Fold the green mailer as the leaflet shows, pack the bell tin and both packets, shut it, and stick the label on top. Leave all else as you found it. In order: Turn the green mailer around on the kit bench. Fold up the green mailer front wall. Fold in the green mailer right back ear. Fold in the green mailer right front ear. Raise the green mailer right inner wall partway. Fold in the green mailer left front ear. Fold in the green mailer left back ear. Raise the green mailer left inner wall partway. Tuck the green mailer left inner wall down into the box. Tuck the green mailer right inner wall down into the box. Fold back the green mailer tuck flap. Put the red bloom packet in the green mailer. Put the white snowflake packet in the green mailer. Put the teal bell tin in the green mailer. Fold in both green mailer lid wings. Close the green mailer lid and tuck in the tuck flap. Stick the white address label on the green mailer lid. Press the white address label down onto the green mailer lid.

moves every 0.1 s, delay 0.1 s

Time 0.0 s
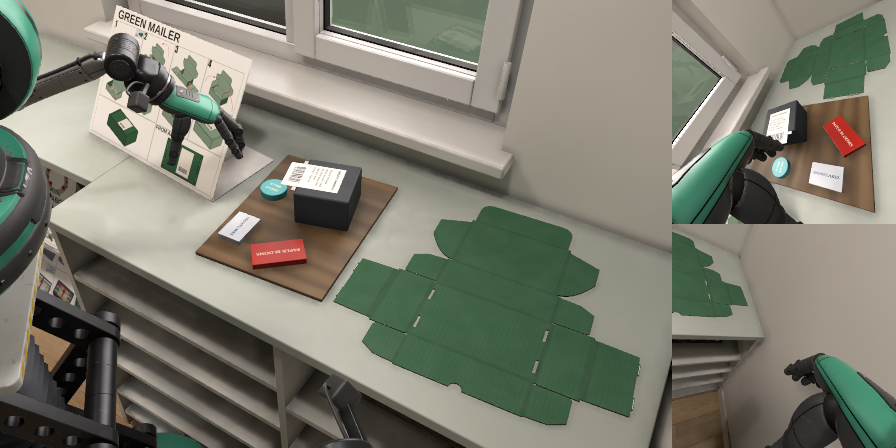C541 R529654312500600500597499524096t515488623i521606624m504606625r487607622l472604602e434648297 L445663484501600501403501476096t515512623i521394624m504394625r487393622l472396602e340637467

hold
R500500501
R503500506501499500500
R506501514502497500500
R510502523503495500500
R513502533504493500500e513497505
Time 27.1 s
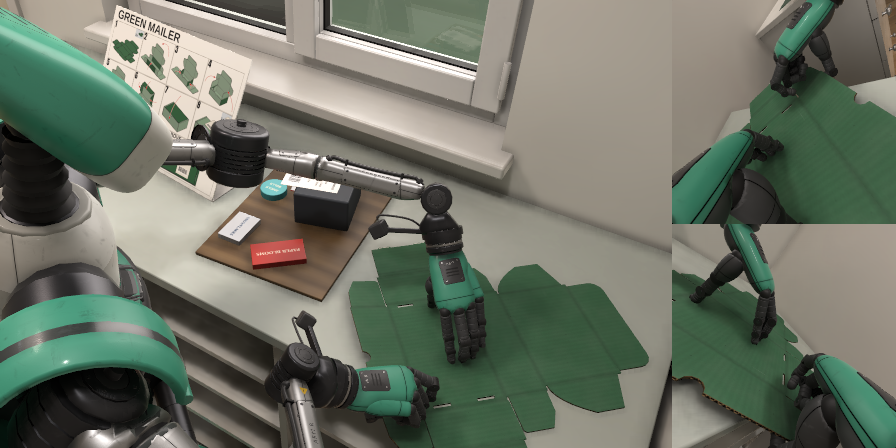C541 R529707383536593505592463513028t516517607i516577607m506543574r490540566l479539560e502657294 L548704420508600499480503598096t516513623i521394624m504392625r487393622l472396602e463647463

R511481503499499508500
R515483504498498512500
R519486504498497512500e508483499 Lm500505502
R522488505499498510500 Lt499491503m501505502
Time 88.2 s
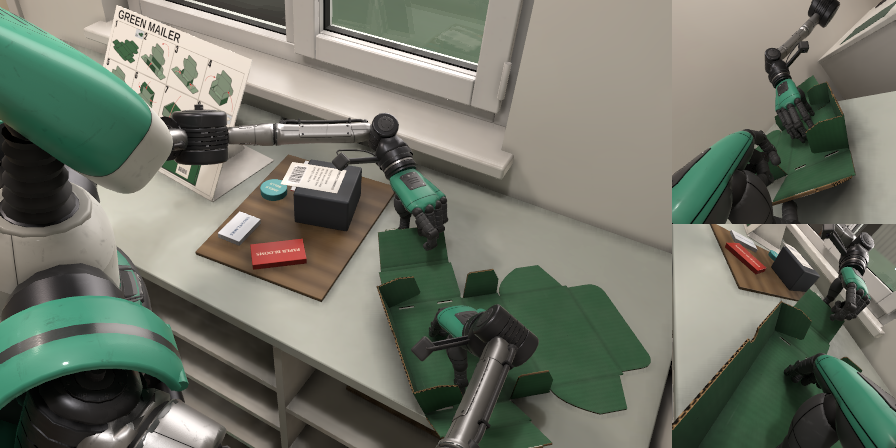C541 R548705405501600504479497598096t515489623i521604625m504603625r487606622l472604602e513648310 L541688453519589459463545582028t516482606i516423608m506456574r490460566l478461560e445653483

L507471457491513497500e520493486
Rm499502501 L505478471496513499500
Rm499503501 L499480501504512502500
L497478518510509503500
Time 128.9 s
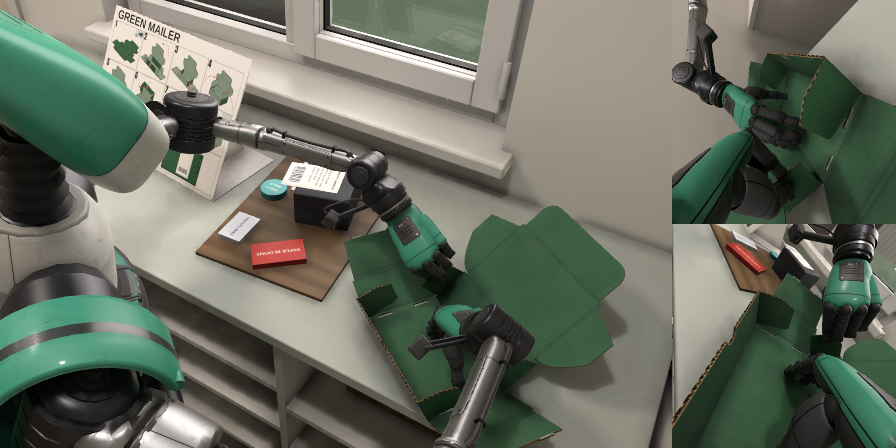C541 R547705406501600503479497598096t515488622i521604625m504606625r487606622l472604602e513649310 L547693439560579512480500598000t514461624i517450625m506455562r490457556l478459551e440649489

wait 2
Rt496504501
hold
Rm499492503
hold
Rm499493503 L499515498
L499510500
L499506501
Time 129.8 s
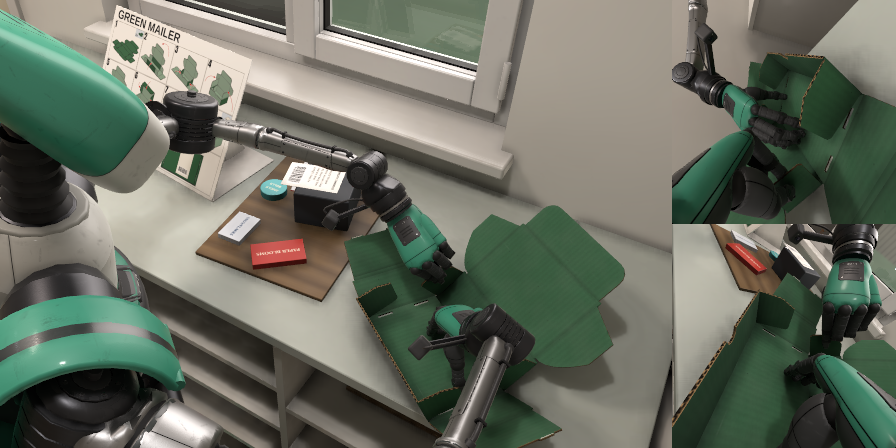C541 R547705406501600504479497598096t515488622i521604625m504606625r487606622l472604602e513649310 L547693439560579512480500598000t514461624i517449625m506455562r490457556l478459551e439649489

Rm499494502 L497505499
R503519496 L494506496
L491506494
L490507494e494497504
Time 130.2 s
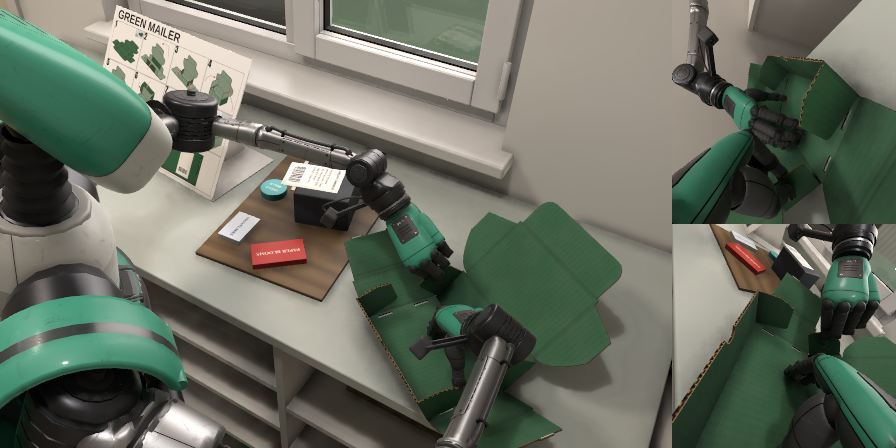C541 R547705406501600504479497598096t516488622i521604625m505606625r487606622l472604602e513649310 L545693439559580512480500598000t514461624i517449625m506455562r490457556l478459551e438649490

L490508494
Rm497494502 L490508494
Rm497495502 L491509494
L492509494
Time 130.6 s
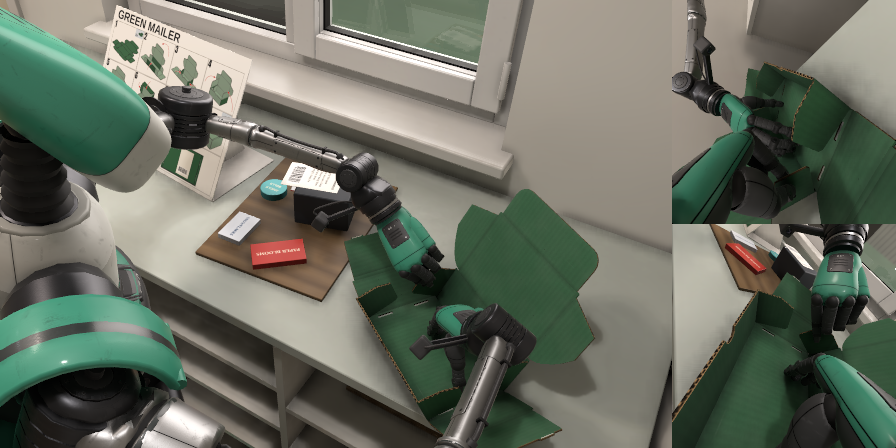C541 R547705406500600504479497598096t516488622i521604625m505606625r487606622l472604602e513648310 L542694438559580512480500598000t514461624i517449625m506455562r490457556l478459551e436648491

L493509495
Rt494505500 L494509495
Rm497495502 L495509496
L496508496t505466482i508535478
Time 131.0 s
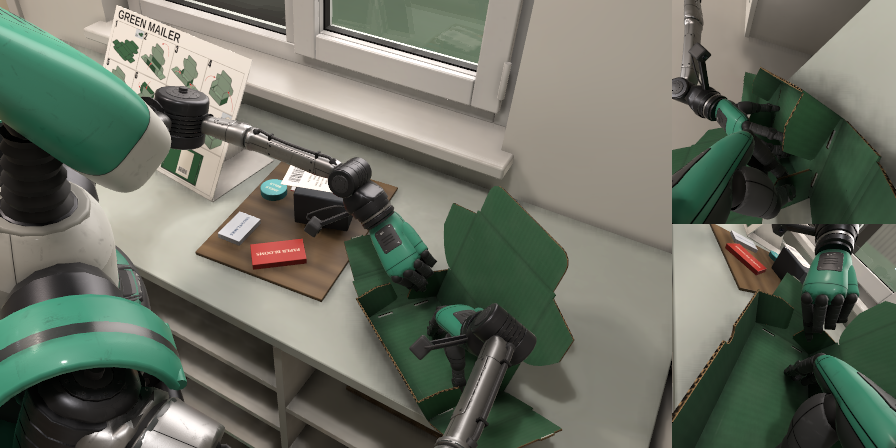C541 R547705406500600503479497598096t516488622i521604625m505606625r487606622l472604602e513648310 L539695437559580512480500598000t514461624i517450625m506455562r490457556l478459551e434649492

L497507497
Rm496495503 L499506497
hold
hold
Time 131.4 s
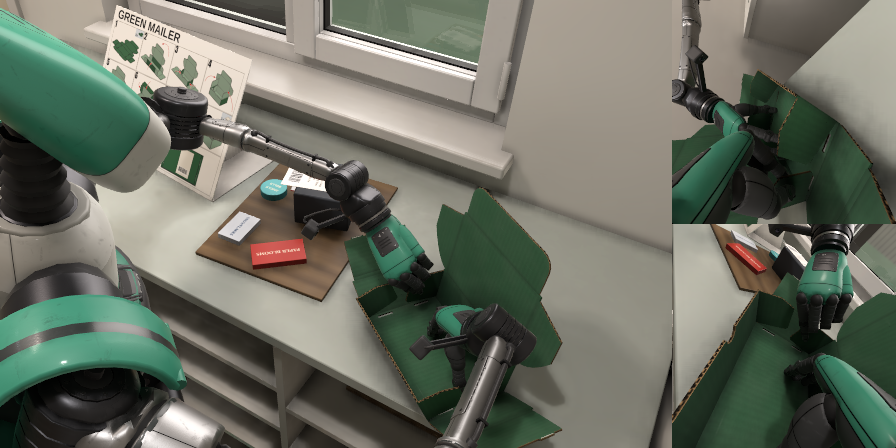C541 R547705405500600503479497598096t516489622i521604625m505606625r487606622l472604602e513648310 L538696436559580512480500598000t514461624i517450625m506455562r490457556l478459551e434649492

Rm496495502
Rt494504501
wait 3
Rm496497502
hold
hold
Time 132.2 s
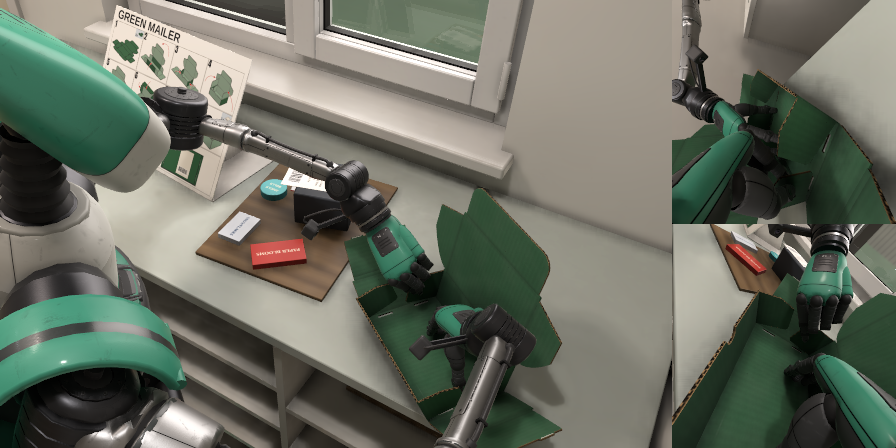C541 R547705406500600504479496598096t515488622i521604625m504606626r487606622l472604602e513648310 L538696436559580512480500598000t514461624i517449625m506455562r490457556l478459551e434649492

Rt494505500
Rm497498501
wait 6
Rm497497502
hold
hold
hold
hold
hold
Rm497497503
hold
hold
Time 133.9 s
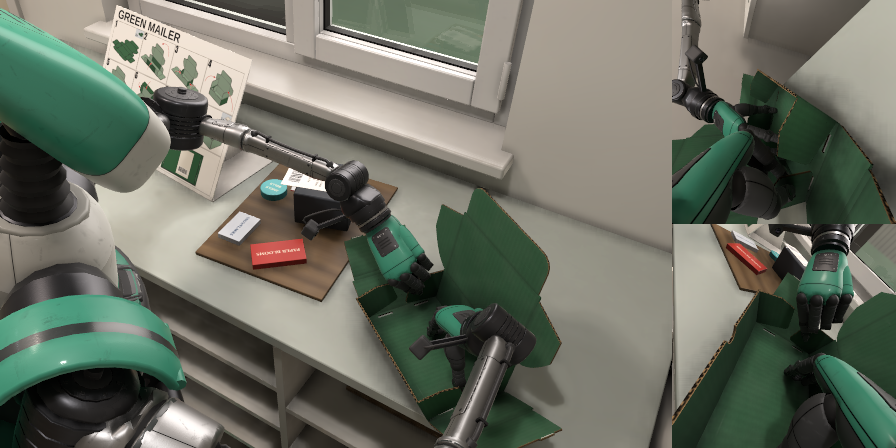C541 R547705405500600503479497598096t515489622i521604625m504606625r487606622l472604602e513648310 L538696436559580512480500598000t514461624i517449625m506455562r490457556l478459551e434649492

hold
hold
hold
hold
Rm496497501
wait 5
L500506499
L500507501
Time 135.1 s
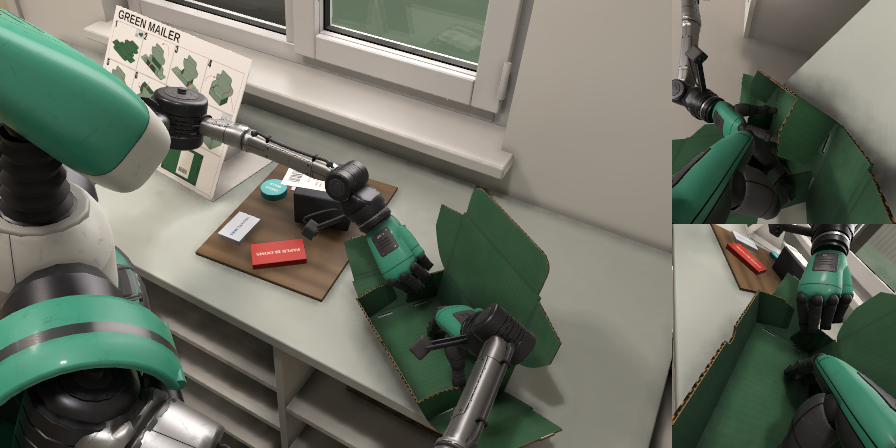C541 R547705405500600503479497598096t515489622i521604625m504606625r487606622l472604602e513648310 L538696436559580512480500598000t514461624i517449625m506455562r490457556l478459551e434649492

R503517497499501501500 L501508502
R503515496501501502500 L501509502t504467483i508536478
R504514496502500502500
R504513496503500502500t495504501m499498501 L502508500
